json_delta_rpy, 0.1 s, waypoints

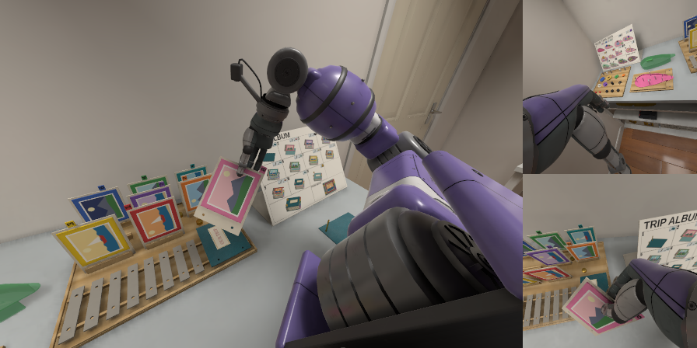R 335 -394 259, 13 60 -79, 40 -76 -51, 0, tips 16 38 123, 20 54 125, 5 53 125, -13 52 121. L 290 380 362, 0 0 -100, -100 0 0, 96, tips 15 12 123, 21 -106 124, 4 -106 125, -13 -107 122. Base. Head -65 30. Camera 140 -82 463, 36 -79 -50, -91 -42 0

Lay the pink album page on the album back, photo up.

{"right": {"position": {"x": -100.6, "y": -68.5, "z": -40.0}, "rotation": {"roll": 12.7, "pitch": 3.4, "yaw": -10.8}, "thumb": {"thumb_x": 0.5, "thumb_y": 14.6, "thumb_z": -5.6}, "index": {"index_x": 0.0, "index_y": -9.2, "index_z": -3.7}, "middle": {"middle_x": 0.1, "middle_y": -4.6, "middle_z": -2.1}, "ring": {"ring_x": 0.0, "ring_y": -2.0, "ring_z": -1.0}}, "left": {"position": {"x": -0.5, "y": -0.1, "z": 0.1}, "rotation": {"roll": 0.0, "pitch": 0.1, "yaw": 0.0}}, "base": {"forward": 0.0, "left": 0.5, "turn_left": 0.1}, "head": {"pan": 0.3, "tilt": 0.0}}
